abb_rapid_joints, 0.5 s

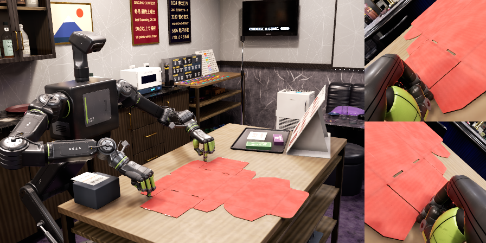R joints 61 61 -76 117 34 -51 60, 512 -205 12, 19 11 -97, 96 19 21, 0, tips 21 44 81, 18 45 123, 6 43 74, -10 40 66, -23 39 60. L joints 29 51 -35 115 36 -55 32, 519 208 12, 25 -14 -96, -92 26 -28, 0, tips 21 -44 81, 17 -48 124, 6 -44 74, -10 -40 66, -22 -39 60. Torso joints 347. Base. Camera 1269 -1194 592, -51 82 -25, 85 52 -3
T_ROB_R: MoveAbsJ [61.2,61.2,-76.1,116.8,34.2,-50.5,60.0], vmax, fine, tool0;
T_ROB_R: g_MoveTo 0.0;
T_ROB_R: Set_thumb [21.0,44.3,80.7];
T_ROB_R: Set_index [17.7,44.9,123.3];
T_ROB_R: Set_middle [5.7,43.4,74.0];
T_ROB_R: Set_ring [-10.0,40.1,66.0];
T_ROB_R: Set_little [-22.6,39.0,59.7];
T_ROB_L: MoveAbsJ [28.7,51.1,-35.0,115.3,36.4,-54.8,32.2], vmax, fine, tool0;
T_ROB_L: g_MoveTo 0.0;
T_ROB_L: Set_thumb [21.2,-44.0,80.8];
T_ROB_L: Set_index [17.2,-47.6,124.2];
T_ROB_L: Set_middle [5.8,-43.6,74.3];
T_ROB_L: Set_ring [-9.7,-40.0,66.4];
T_ROB_L: Set_little [-22.2,-38.6,59.5];
Set_torso [346.8];
Set_base [0.0,0.0,0.0];

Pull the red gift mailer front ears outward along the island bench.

T_ROB_R: MoveAbsJ [58.6,60.8,-77.7,129.0,26.3,-58.8,69.6], vmax, fine, tool0;
T_ROB_R: Set_thumb [20.8,44.4,80.4];
T_ROB_R: Set_index [18.5,40.5,121.8];
T_ROB_R: Set_ring [-10.2,40.3,66.2];
T_ROB_R: Set_little [-22.6,39.1,59.6];
T_ROB_L: MoveAbsJ [16.2,65.5,-29.8,125.6,37.2,-47.4,39.3], vmax, fine, tool0;
T_ROB_L: Set_thumb [21.1,-44.1,80.4];
T_ROB_L: Set_index [17.3,-44.1,123.1];
T_ROB_L: Set_middle [5.8,-43.3,74.6];
T_ROB_L: Set_ring [-9.8,-39.9,66.4];
T_ROB_L: Set_little [-22.2,-38.6,59.4];
